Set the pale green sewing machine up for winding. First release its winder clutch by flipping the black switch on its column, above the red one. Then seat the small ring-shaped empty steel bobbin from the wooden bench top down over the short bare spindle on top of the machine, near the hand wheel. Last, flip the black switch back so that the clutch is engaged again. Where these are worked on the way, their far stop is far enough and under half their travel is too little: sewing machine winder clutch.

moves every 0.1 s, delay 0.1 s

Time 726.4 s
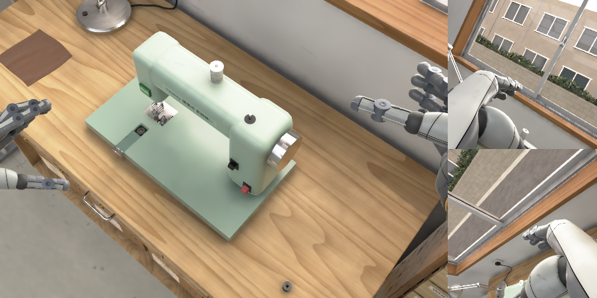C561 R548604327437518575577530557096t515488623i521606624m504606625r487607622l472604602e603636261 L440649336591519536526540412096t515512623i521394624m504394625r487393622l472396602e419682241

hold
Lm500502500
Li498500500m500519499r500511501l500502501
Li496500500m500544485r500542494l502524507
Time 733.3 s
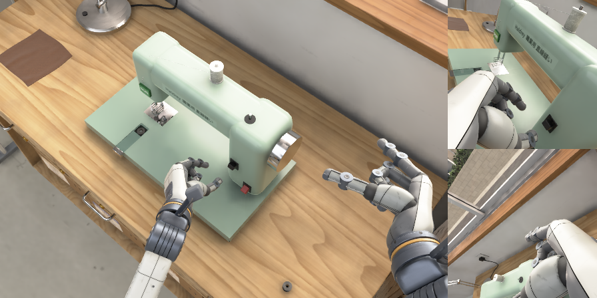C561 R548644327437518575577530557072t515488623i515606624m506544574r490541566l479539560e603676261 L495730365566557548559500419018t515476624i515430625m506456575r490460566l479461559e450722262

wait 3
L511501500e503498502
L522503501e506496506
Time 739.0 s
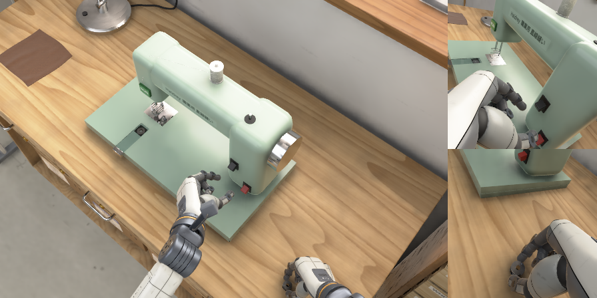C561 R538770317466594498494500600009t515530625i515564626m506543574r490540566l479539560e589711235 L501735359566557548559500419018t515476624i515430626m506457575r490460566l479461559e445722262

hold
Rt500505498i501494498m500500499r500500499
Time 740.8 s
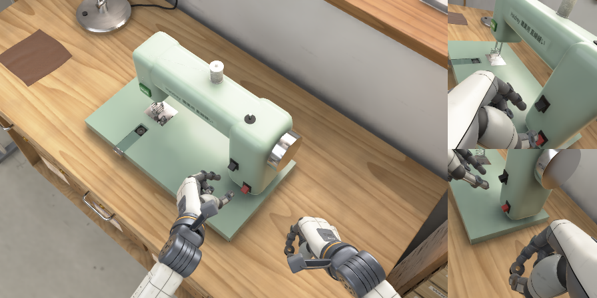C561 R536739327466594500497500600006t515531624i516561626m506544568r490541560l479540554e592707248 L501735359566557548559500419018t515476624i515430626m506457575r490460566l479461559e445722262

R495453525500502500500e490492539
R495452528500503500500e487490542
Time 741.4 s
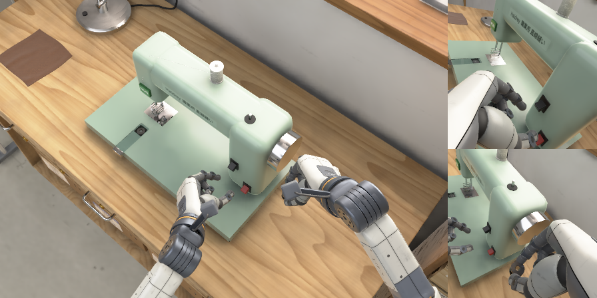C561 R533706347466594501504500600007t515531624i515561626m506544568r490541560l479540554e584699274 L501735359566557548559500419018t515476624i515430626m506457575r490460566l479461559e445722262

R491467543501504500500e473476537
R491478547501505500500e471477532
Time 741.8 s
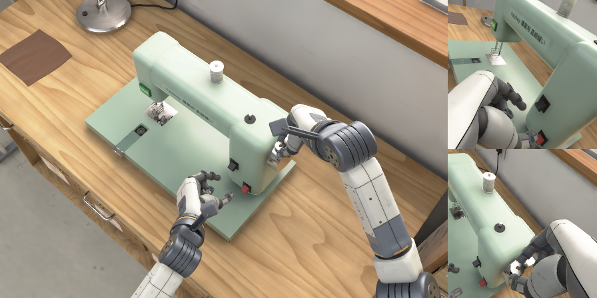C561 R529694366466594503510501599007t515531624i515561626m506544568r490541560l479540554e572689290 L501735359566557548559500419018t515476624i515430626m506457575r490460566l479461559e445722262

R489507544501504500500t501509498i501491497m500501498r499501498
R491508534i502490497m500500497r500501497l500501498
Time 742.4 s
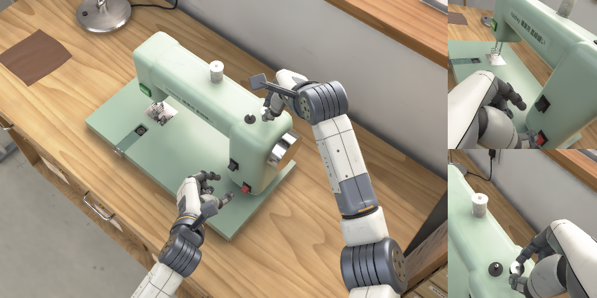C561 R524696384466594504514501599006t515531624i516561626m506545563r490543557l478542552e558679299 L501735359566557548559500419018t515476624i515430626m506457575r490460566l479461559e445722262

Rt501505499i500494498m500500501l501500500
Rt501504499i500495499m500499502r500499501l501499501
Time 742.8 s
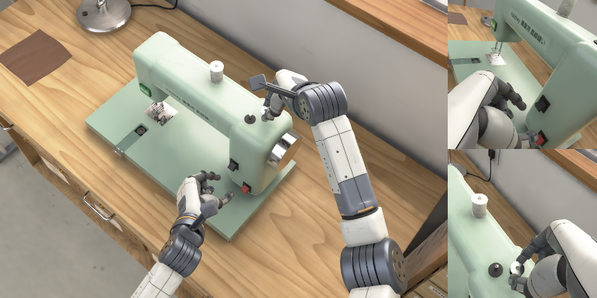C561 R524697385466594504514500599007t516531624i515561626m506545564r490543557l478542552e558679299 L501735359566557548559500419018t515476624i515430626m506457575r490460566l479461559e445722262

R488499501
R483500501
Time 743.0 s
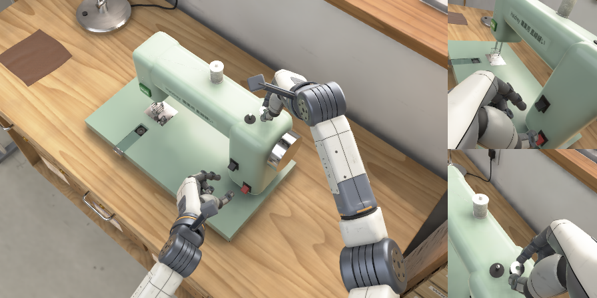C561 R523697385466594505514500599007t516531624i515562626m506544566r490542559l478541553e558679299 L501735359566557548559500419018t515476624i515430626m506457575r490460566l479461559e445722262

R483501501 L499500500
R488503500
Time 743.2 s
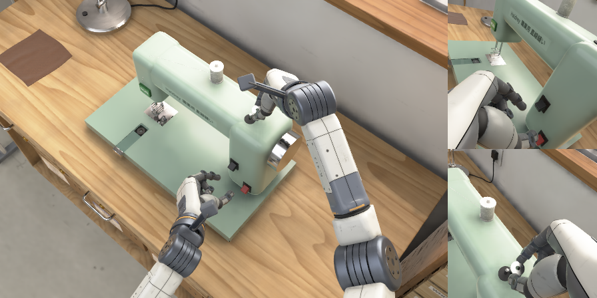C561 R519697385466594505514500599006t516531624i515562626m506544567r490542560l478541554e555679300 L501735359566557548559500419018t515476624i515430626m506457575r490460566l479461559e445722262

R494504500 L500500500
R499505500e504500499
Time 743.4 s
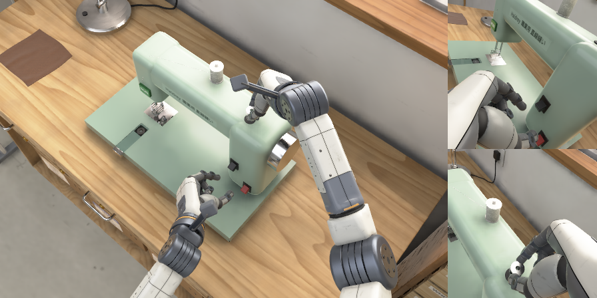C561 R516697385466594505514500599006t516531624i515562626m506544567r490542560l478541554e554679300 L501735359566557548559500419018t515476624i515430626m506457575r490460566l479461559e445722262

R501506500
R501504500
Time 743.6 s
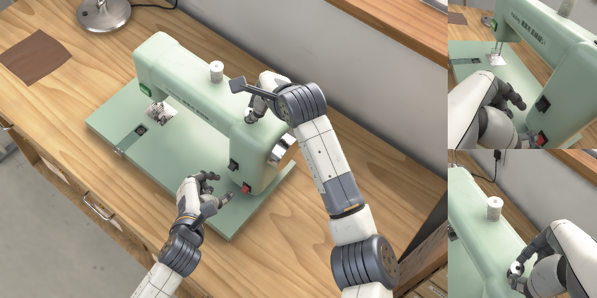C561 R516698385466594505514500599006t516531624i515562626m506544567r490542560l478541554e554679300 L501735359566557548559500419018t515476624i515430626m506457575r490460566l479461559e445722262

hold
hold
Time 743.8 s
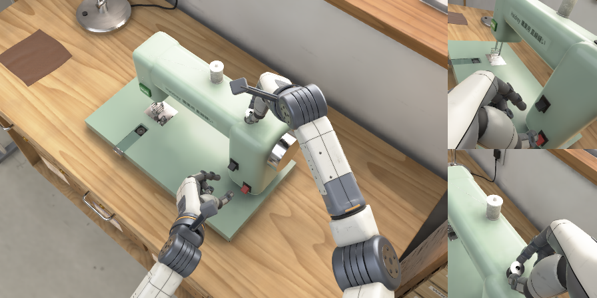C561 R516699385466594505514500599006t516531624i515562626m506544567r490542560l478541554e555679300 L501735359566557548559500419018t515476624i515430626m506457575r490460566l479461559e445722262

hold
R500503500
R500507500
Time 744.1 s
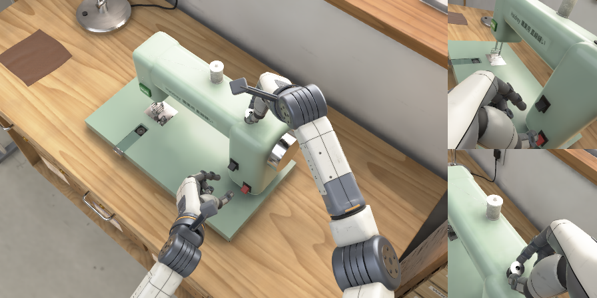C561 R516699385466594505514500599006t516531624i515562626m506544567r490542560l478541554e555679300 L501735359566557548559500419018t515476624i515430626m506457575r490460566l479461559e445722262

R500508500
R500507500
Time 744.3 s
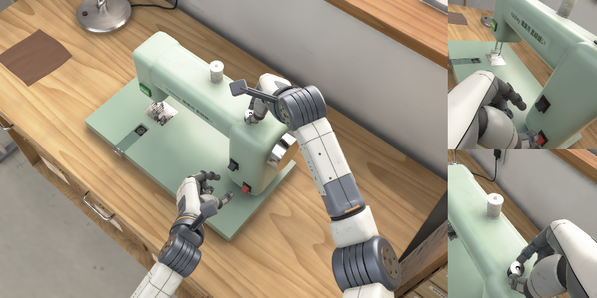C561 R516701385466594505514500599006t516531624i515562626m506544567r490542560l478541554e555680300 L501735359566557548559500419018t515476624i515430626m506457575r490460566l479461559e445722262

hold
hold
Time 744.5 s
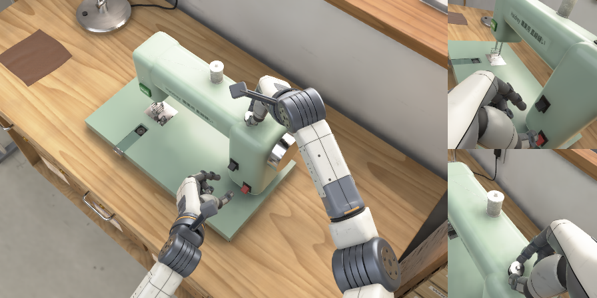C561 R516702385466594505514500599006t516531624i515562626m506544567r490542560l478541554e555681300 L501735359566557548559500419018t515476624i515430626m506457575r490460566l479461559e445722262

Rt500506498i501494498m500500501l501500501
Ri501492498l501500500
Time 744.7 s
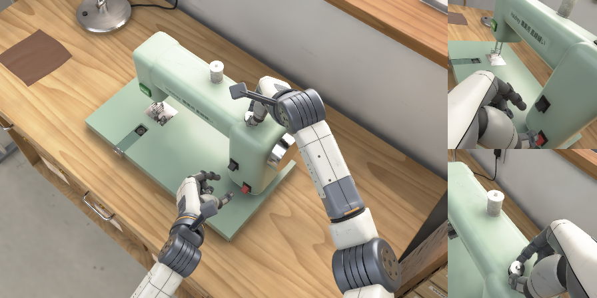C561 R516702385466594505514500599006t516531624i515561626m506544567r490542560l478541554e555681300 L501735359566557548559500419018t515476624i515430626m506457575r490460566l479461559e445722262

Ri501494499m500500499r500500499
R500500500t500502500i500498500m500500499r500500499l500500499
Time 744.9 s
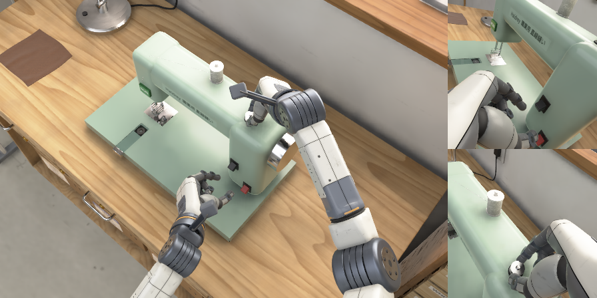C561 R516702385466594505514500599006t516531624i515561626m506544567r490542560l479540554e555681300 L501735359566557548559500419018t515476624i515430626m506457575r490460566l479461559e445722262

R500499500t500499500i500501500r500500501
Rt500496500i499503499r500500501
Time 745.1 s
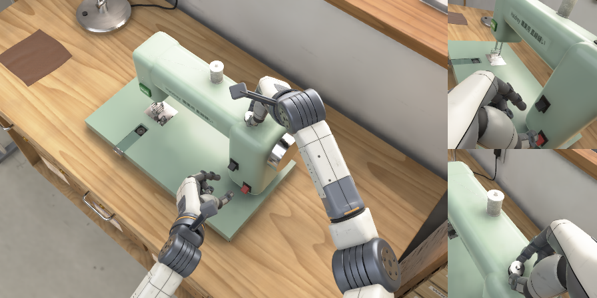C561 R516702385466594505514500599006t516531624i515562626m506544566r490542559l479540554e555681300 L501735359566557548559500419018t515476624i515430626m506457575r490460566l479461559e445722262

Rt500495500i499505499
Rt500490500i500512499m500499503r500500502l500499502
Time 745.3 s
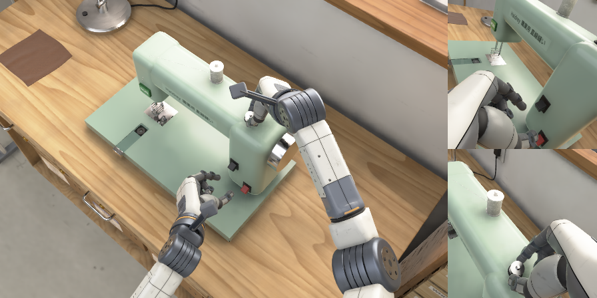C561 R516702385466594505514500599008t516530624i515562626m506544566r490542560l479540553e555681300 L501735359566557548559500419018t515476624i515430626m506457575r490460566l479461559e445722262

Rt500493500i500509500m500500505l501498503
Rt499496500i500505500m500500505l501498503
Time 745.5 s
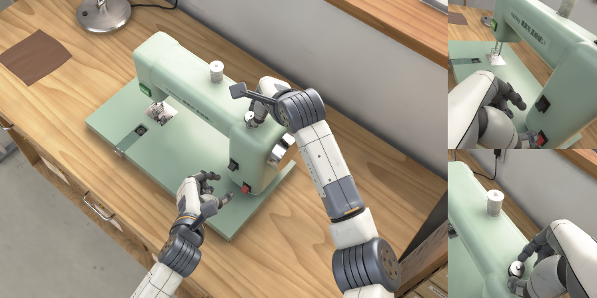C561 R516702385466594505514500599015t516525624i515568625m506543567r490542560l478540554e555681300 L501735359566557548559500419018t515476624i515430626m506457575r490460566l479461559e445722262

Rm500501505r500500502l501499502
R502498500m500500503l500500502 L500501500501500499500
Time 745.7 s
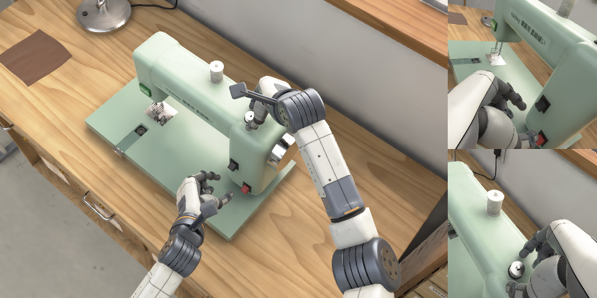C561 R516702385466594505514500599022t516521624i515573625m506543571r490542562l479538556e555681300 L501735359566557548559500419018t515476624i515430626m506457575r490460566l479461559e445722262

R508493499m500500502r500500502 L501505502503500497500
R516486496r500500502 L502510504505500494500
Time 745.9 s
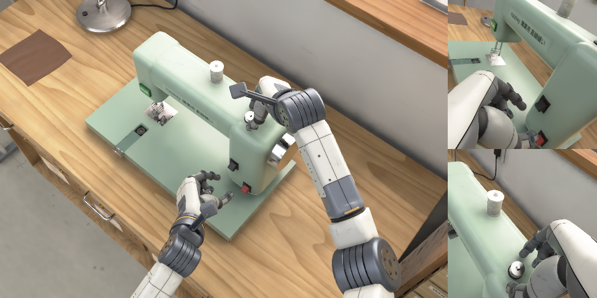C561 R516702385466594505514500599022t515521624i515573625m506544573r490541563l479538557e555680300 L501735359566557548559500419018t515476624i515430626m506457575r490460566l479461559e445722261

R523480487l500500501 L504516506507500490500
R525475477r500499501l500500501 L505521508508500488500
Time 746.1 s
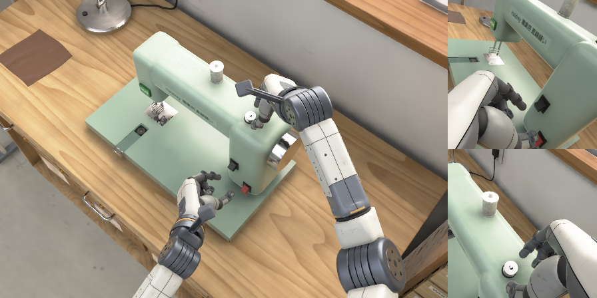C561 R520699384466594505514500599022t515521624i515573625m506543574r490541564l479538558e558680299 L502737360569552550559500419018t515476624i515430626m506457575r490460566l479461559e446723260

R526474472r500499501 L507523507506500492500
R525474471l500501501 L507520506503500496500e515499501
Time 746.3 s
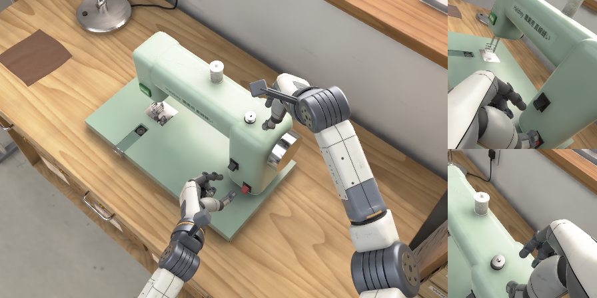C561 R524695381466594505514500599022t515521624i515573625m506543574r490541565l479538558e564680297 L502740362572545552558500419018t515476624i515430626m506457575r490460566l479461559e449724258

R520479476 L504512504e507498503
R514486483 L501504502e502499502
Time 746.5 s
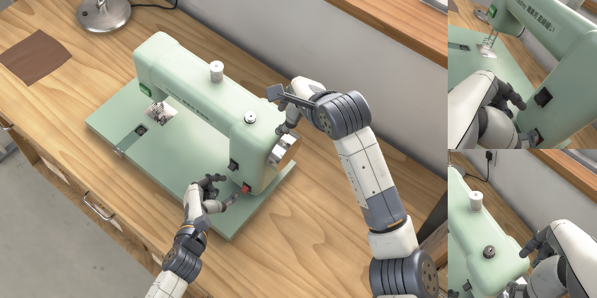C561 R529689375466594505514500599022t515521624i515573625m506543574r490541566l479538559e570680295 L504744363575540554558500419018t515476624i515430626m506457575r490460566l479461559e452724258

R507493491 Le501500500
hold
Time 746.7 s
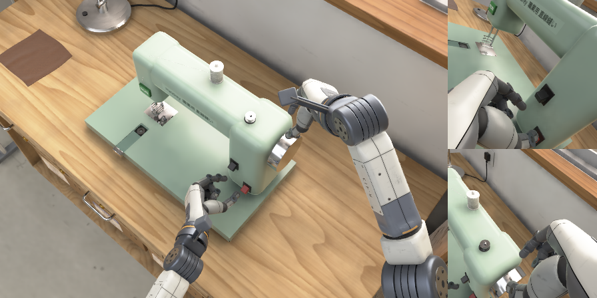C561 R534685369466594505514500599022t515521624i515573625m506543574r490540566l478539559e573679293 L505746364575539554558500419018t515476624i515430626m506457575r490460566l479461559e453723258

L500500500
hold
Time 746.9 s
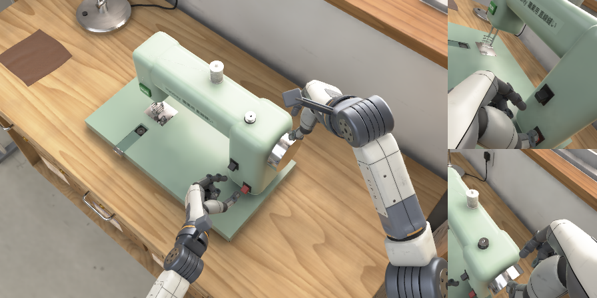C561 R534684368466594505514500599022t515521624i515573625m506543574r490540566l478539559e574679293 L505746364575539554558500419018t515476624i515430626m506457575r490460566l479461559e453723258

hold
hold
L506500506e503496508
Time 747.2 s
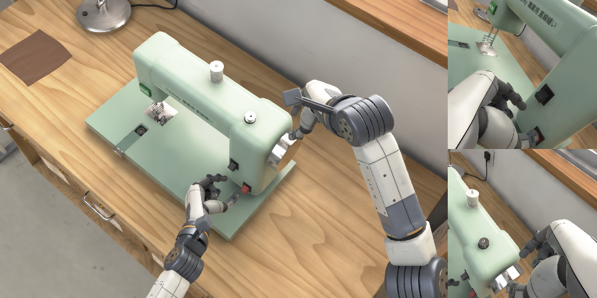C561 R534684368466594505514500599022t515521624i515573625m506543574r490540566l478539560e574679293 L505746364575539554558500419018t515476624i515430626m506457575r490460566l479461559e453723258

L510498512e507492515
L509494510e503493513
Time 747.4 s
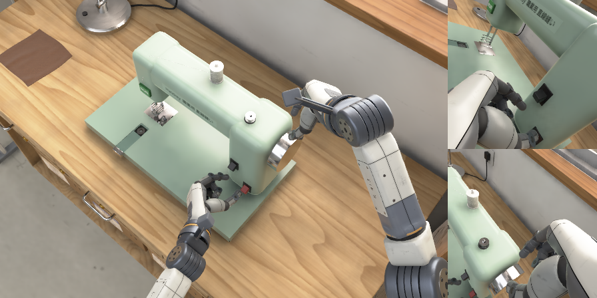C561 R534684368466594505514500599022t515521624i515573625m506543574r490540566l478539560e574679293 L506746366575539554558500419018t515476624i515430626m506457575r490460566l479461559e453723260

L505490505e497495509
L501489502e493497506
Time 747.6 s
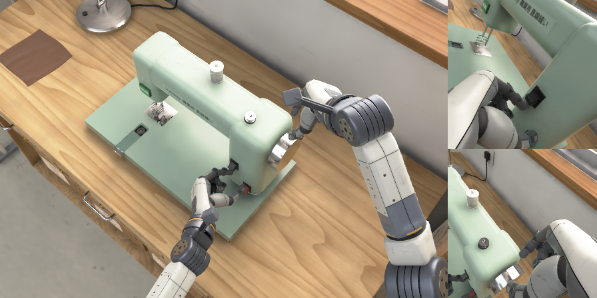C561 R534684369466594505514500599022t515521624i515573625m506543574r490540566l478539560e574679293 L508745367575539554558500419018t515476624i515430626m506457575r490460566l479461559e455721263

L501489501e493497505
Le495498504
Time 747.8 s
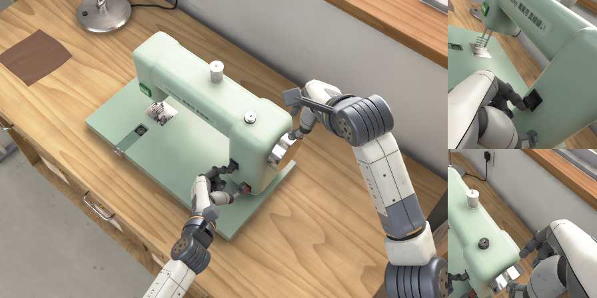C561 R534684369466594505514500599022t515521624i515573625m506543574r490540566l478539560e574679293 L508743368574540554559500419018t515476624i515430626m506457575r490460566l479461559e453720264

L502494501
hold
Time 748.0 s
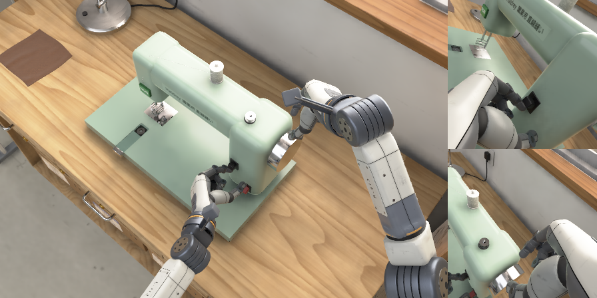C561 R534684368466594505514500599022t515521624i515573625m506543574r490540566l478539560e574679293 L508741368575539554559500419018t515476624i515430626m506457575r490460566l479461559e452720264

Li500499500
L499499499t500505500i501494499
L494502493t500517500i501479499
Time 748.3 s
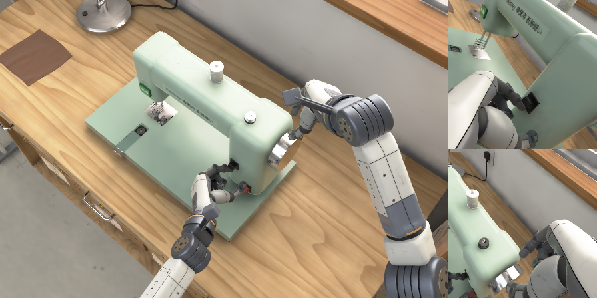C561 R534684369466594505514500599022t515521624i515573625m506543574r490540566l478539560e574679293 L508741368575539554559500419018t515476624i515430626m506457575r490460566l479461559e452720265

L486502486500500501500t500528500i501464498
L477492482498499503500t500527499i501467497
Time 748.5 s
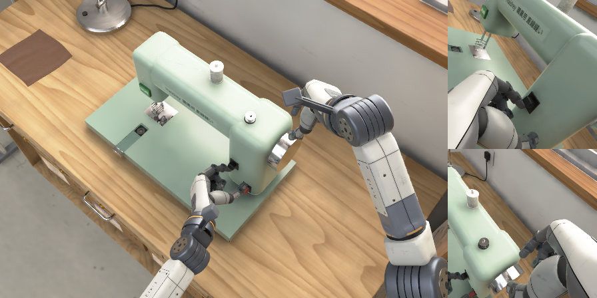C561 R534684369466594505514500599022t515521624i515573625m506543574r490540566l478539560e574679293 L507741367575539554559500419028t515482625i515422625m506457575r490460566l479461559e451721264

L473478483496500506500t500519499i500485498
L474469487494501508500t500510498
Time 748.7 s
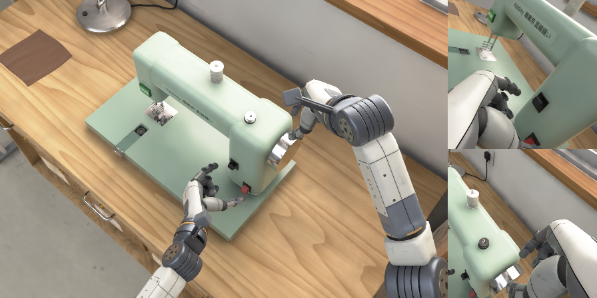C561 R534684369466594505514500599022t515521624i515573625m506543574r490540566l478539560e574679293 L502740363573541554559500420061t515502625i516396624m506457575r490460566l479461559e445722261

L476466492493501509500e465483514
L482471495493500508500
